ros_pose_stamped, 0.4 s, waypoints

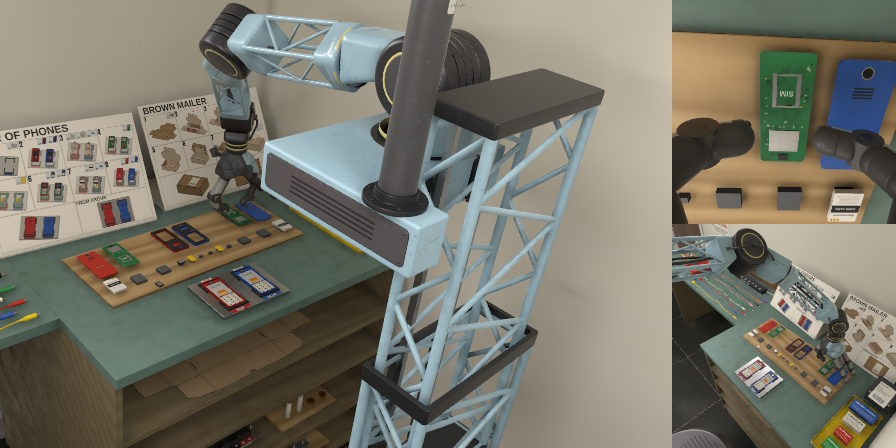R 815 -262 46, -1 -3 -100, 1 -100 3, 41, tips 0 -34 158, 30 124 157, 0 31 160, -30 124 157. Camera -553 894 1022, 57 -67 -49, -70 -70 13
pose: {position: {x: 0.8150, y: -0.2619, z: 0.0461}, orientation: {x: 1.000, y: 0.004, z: -0.006, w: 0.016}}
gripper: {position: 0.0411}
thumb: {thumb_x: 0.0000, thumb_y: -0.0335, thumb_z: 0.1581}
index: {index_x: 0.0303, index_y: 0.1242, index_z: 0.1572}
middle: {middle_x: 0.0000, middle_y: 0.0309, middle_z: 0.1601}
ring: {ring_x: -0.0303, ring_y: 0.1243, ring_z: 0.1573}

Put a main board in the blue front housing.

pose: {position: {x: 0.8158, y: -0.2632, z: 0.0181}, orientation: {x: 1.000, y: 0.002, z: -0.003, w: 0.015}}
gripper: {position: 0.0408}
thumb: {thumb_x: 0.0000, thumb_y: -0.0329, thumb_z: 0.1582}
index: {index_x: 0.0303, index_y: 0.1237, index_z: 0.1576}
middle: {middle_x: 0.0000, middle_y: 0.0303, middle_z: 0.1600}
ring: {ring_x: -0.0303, ring_y: 0.1245, ring_z: 0.1571}
